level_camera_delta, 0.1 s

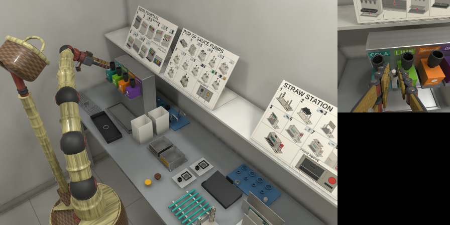R -423 994 1619, 66 62 44, 56 -1 -83, 19. Base. Camera 1398, -1 65 76, 100 2 0

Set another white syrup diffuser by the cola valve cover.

R480510536500495500497 B500500500
